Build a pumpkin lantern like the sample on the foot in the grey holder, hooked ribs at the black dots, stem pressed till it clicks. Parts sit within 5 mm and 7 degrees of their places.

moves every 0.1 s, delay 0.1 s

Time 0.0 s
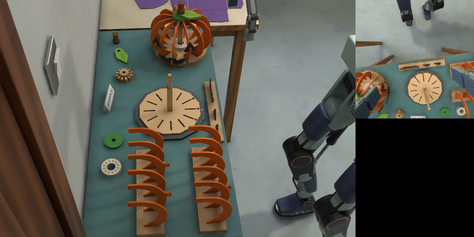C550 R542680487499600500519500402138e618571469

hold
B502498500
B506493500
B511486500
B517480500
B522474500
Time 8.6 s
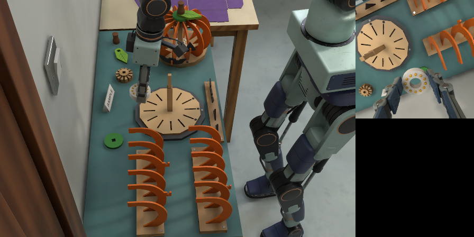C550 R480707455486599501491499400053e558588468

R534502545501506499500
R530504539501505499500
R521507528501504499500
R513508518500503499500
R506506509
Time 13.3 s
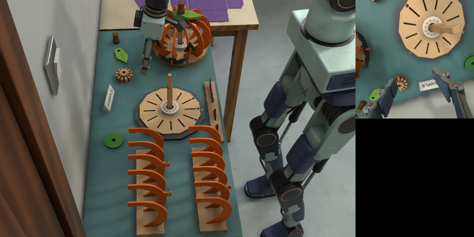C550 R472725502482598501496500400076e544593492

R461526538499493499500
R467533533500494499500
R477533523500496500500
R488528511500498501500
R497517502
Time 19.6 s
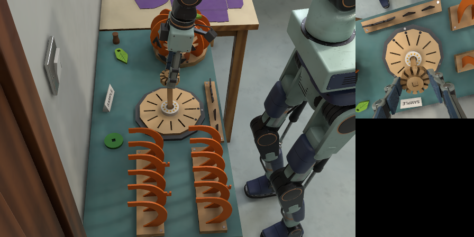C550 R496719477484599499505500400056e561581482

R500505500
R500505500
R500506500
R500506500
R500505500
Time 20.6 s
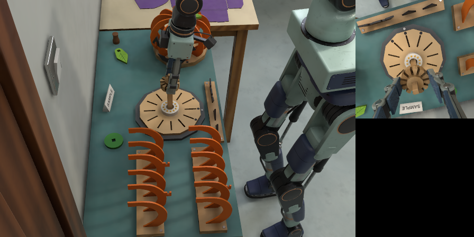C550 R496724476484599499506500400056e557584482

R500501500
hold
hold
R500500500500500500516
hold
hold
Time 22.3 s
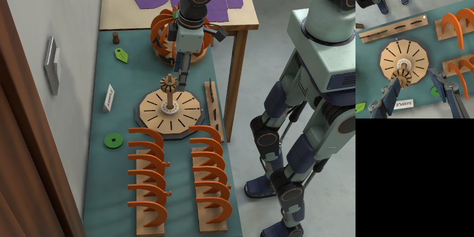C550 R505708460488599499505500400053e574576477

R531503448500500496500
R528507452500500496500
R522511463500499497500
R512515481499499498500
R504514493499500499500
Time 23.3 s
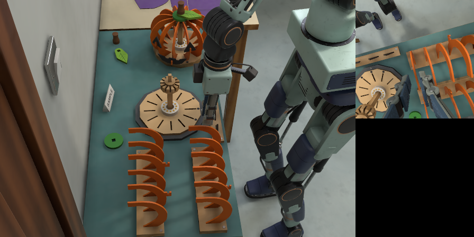C550 R520714435494600500506500400020e574579466

hold
R500508500
R501517500
R501523500
R500523501
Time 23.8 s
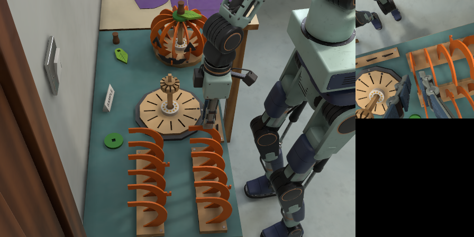C550 R521721435494600500506500400020e571582464

R500520501
R501516500
R501509500500500500500
R500502500
hold
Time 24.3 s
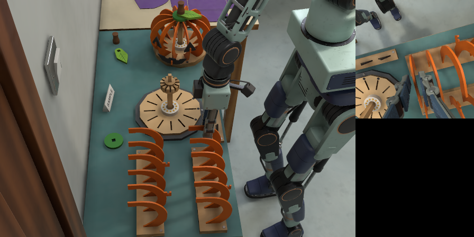C550 R521728435494600500506500400020e567585461

R500500500500500500480
hold
hold
hold
hold
hold
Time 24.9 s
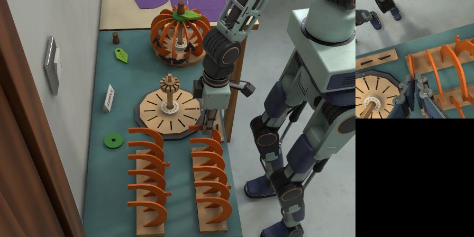C550 R521728435494600500506500400003e567585461

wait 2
R500494500
R500488500
R500484500
R499482501500499500500
R497481508500495499500
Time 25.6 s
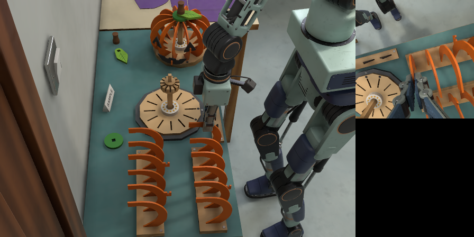C550 R521723435494600500506500400003e570583463

R494481519500490499500
R489481534500483499500
R485481545500476500500
R483483552500472500500
R483485556500470500500
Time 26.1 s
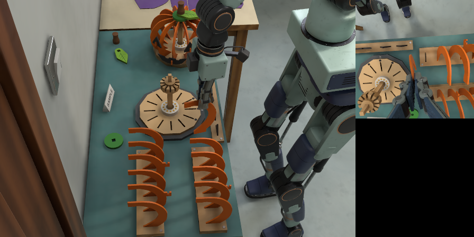C550 R515712452495600498536500407003e572576480

R482489557500469500500
R482494557500469500500
R481503557500469500500
R482512553500471501500e482508520
R487523539500479501500
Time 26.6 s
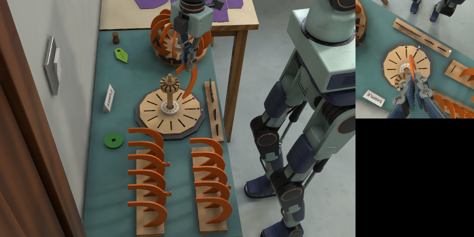C550 R507708480497600495577499436003e569576493

R493530523500487501500
R497527509
R500520502501498501500
R500510500
R500504500
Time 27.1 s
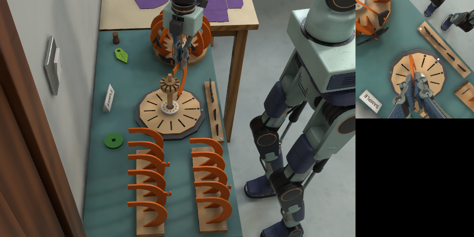C550 R503722492497600494589500455003e558582498

hold
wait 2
R500500500
R499502501
R499503502
R499503501
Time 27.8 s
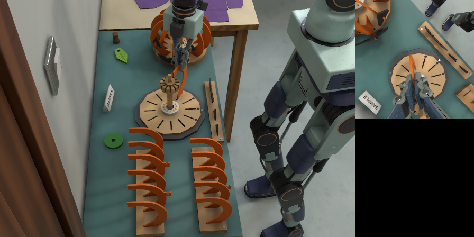C550 R503723492497600494589500455003e557583498

R499503499
R500504499501500500500
R500505499
R500505499
R500505500
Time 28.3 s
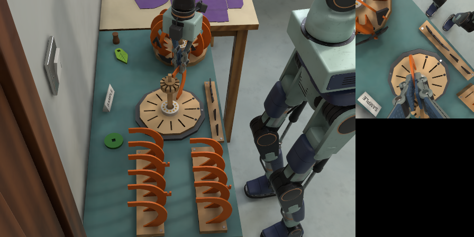C550 R502725492496600495589501455003e555584497

R500506500
R500505500
hold
hold
R500500500500500500510
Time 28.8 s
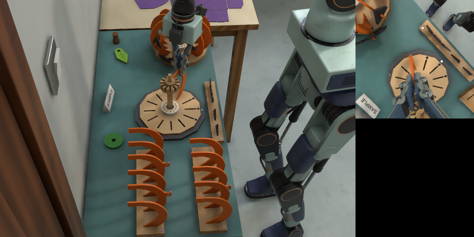C550 R502727492497600495589501455003e554585497

hold
hold
hold
hold
hold
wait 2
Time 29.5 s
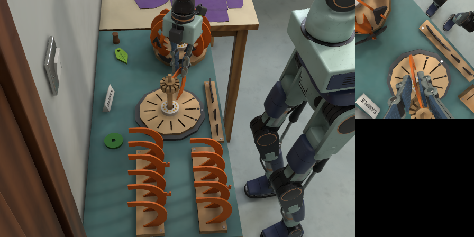C550 R502727492497600495589501455016e554585497

R500497500
R500485500
R499472498500501500500
R495466486501507500500
R489467471501514499504
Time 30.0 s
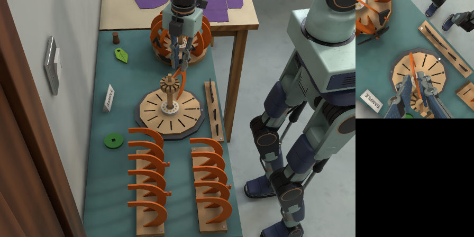C550 R502717490496600495587501451016e561580496

R483473455500522499500
R480480446500528499500
R478489441500531499500
R478496439500531500500
R478500439500531500500
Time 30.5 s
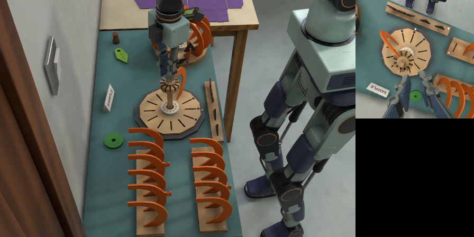C550 R491707461496600498553500415020e560583480

R478502440500531501500
R479506443500530501500
R482509451500526501500
R488513469499516501500
R494515486499508501500
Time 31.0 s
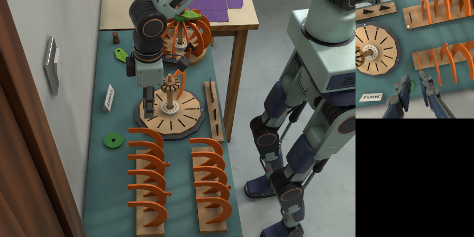C550 R481710435495600500510501400020e554593463

R498511496
R500505499
hold
hold
R500500500
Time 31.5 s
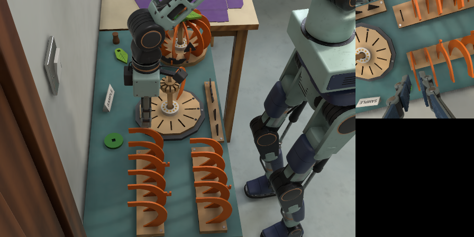C550 R480714433495600500506500400020e552596460

hold
R500502500
R501509500
R501517500499500500500
R501522500
R500523501
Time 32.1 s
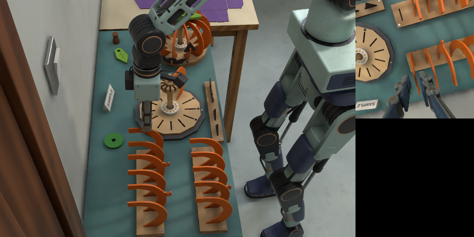C550 R481720433495600499506499400020e550599459

R500520500
R500516500
R500508500
R500503501
hold
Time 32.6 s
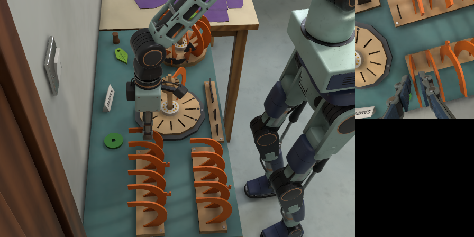C550 R481727433495600499506499400020e548602458

R500500500500500500480
hold
hold
hold
hold
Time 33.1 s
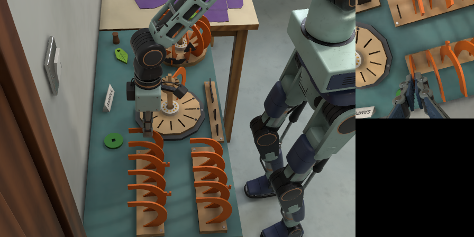C550 R481727433495600499506499400004e548602458

hold
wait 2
R499494500
R499488500
R500484500
R500481500
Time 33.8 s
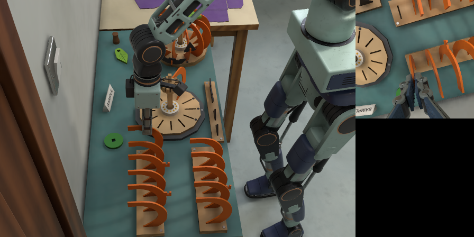C550 R481724433495600499506499400003e548601459

R500475501
R501470502500498500500
R501458506500495500500
R503448512500491499500
R505445522501484499500
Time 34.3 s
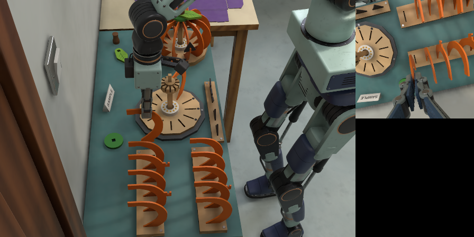C550 R481703436494600498513499401003e556590465

R506447531501477499500
R508452539500471499500e520477530
R510458545500467499500
R511463550500464499500
R511469552501462499500
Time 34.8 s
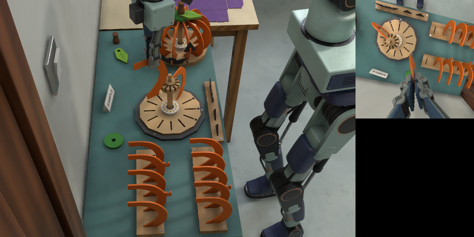C550 R486680454495600496557500418003e566580478

R511483553500461499500
R511500552500461499500
R510518551500462500500
R510532548500464500500
R508545538500471501500
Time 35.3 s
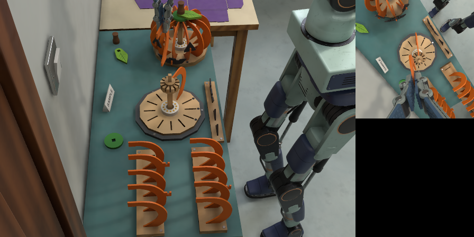C550 R492679483499600494597500476003e573574492

R506555528500478501500
R504560517500487500500
R502560509500493500500
R502554504
R501545501
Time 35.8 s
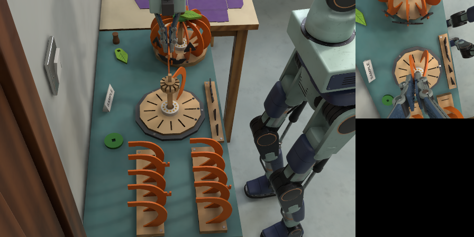C550 R494712494501600493600499506003e558582497

R500532500
R500521499500500501500
R500511500e495504496
R500504500e498501496
hold
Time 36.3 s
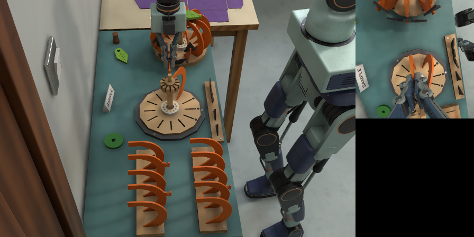C550 R494722494500600493600500506003e552586497

R500500500
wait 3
R500501501500500501500
R500502500
R500503499
R500504499501500500500
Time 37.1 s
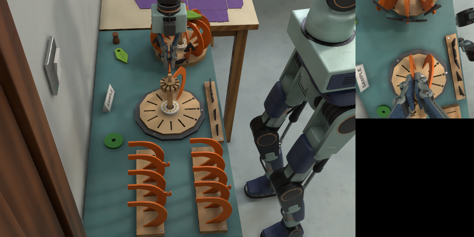C550 R494723494499600493600501506003e551586497

R500504499
R500505500501500500500
R500505500
R500506500
R500506500
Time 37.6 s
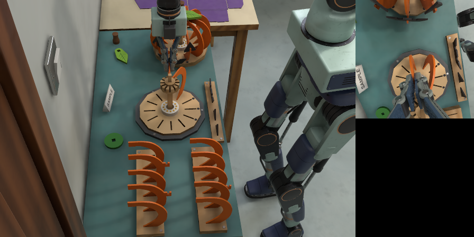C550 R494725494499600494600501506003e550587496

R500504500
R500502500
hold
hold
R500500500500500500510
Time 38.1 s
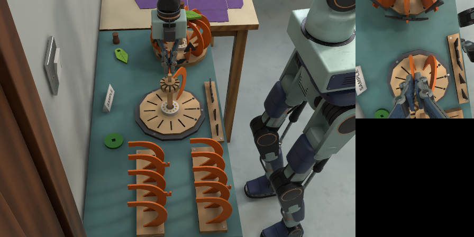C550 R494727494499600494600501506003e549588496

hold
hold
hold
R500497500
R500485500
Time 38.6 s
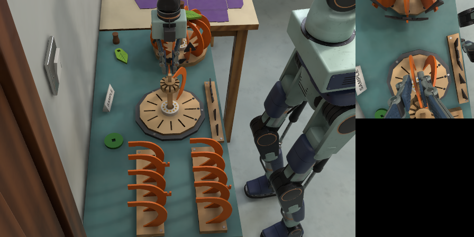C550 R494726494499600494600501506016e549588496

R501472498500501500500
R505465487501508500500
R510464473501517499504
R516467459501526499500
R520471451501533500500
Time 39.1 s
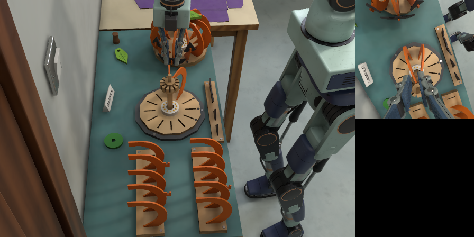C550 R498709483498600495598501482020e563579490

R522479445501536500500
R523488442500538499500
R524496439499540499500
R523502440500540500500
R523506440500540500500
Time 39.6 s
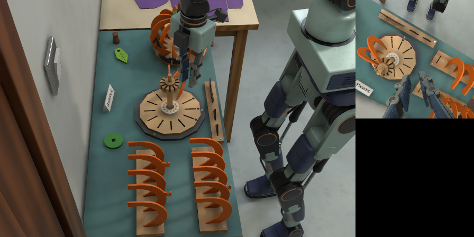C550 R511703451496600498562501422020e575576476

R523510442499539501500
R522515446498536501500
R519518454498531501500
R511519470499520501500
R505518486499510500500
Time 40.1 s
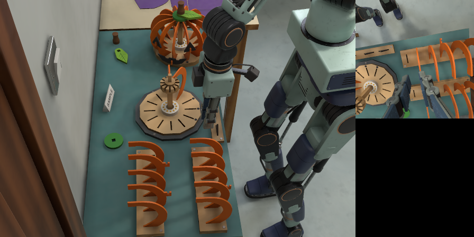C550 R520710426494600500511501401020e578580462

R501512496
R500505500499501500500
hold
hold
R500500500
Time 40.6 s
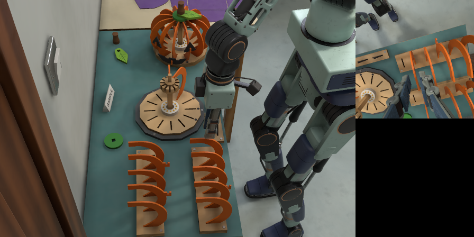C550 R521714424494600500506500400020e577582458

hold
R500501500
R501508501
R501517501499500500500
R501523501
R501524501
R501521500e492510490
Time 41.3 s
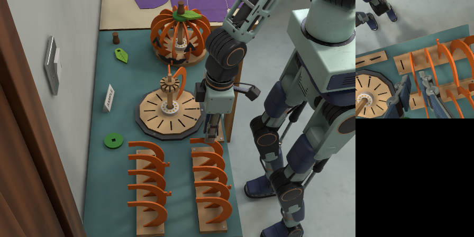C550 R521722425494600499506499400020e573586455

R500516500e494508492
R500508500e497504496
Re498501499
hold
R500499500500500499480
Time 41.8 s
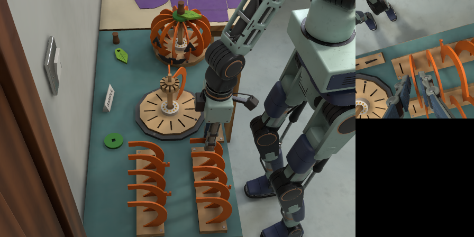C550 R522728425494600499506499400020e571588452

hold
hold
hold
hold
hold
